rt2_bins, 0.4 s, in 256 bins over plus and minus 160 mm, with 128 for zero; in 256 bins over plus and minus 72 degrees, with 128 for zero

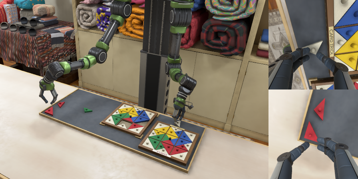R 701 -390 999, 1 0 -100, -42 91 0, 20, tips 0 -19 145, 12 18 146, -12 18 146. L 403 375 953, 0 0 -100, 97 -24 0, 17, tips 0 18 146, 12 -17 147, -12 -17 147. Base. Camera 1616 678 1809, -79 -40 -48, -46 89 3

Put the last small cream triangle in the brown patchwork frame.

0 128 128 128 128 128 128 215 128 128 128 128 128 128 128 128 128 129 127 120 128 128 128 255 128 124 128 128 133 128 128 132 128 128 128 128
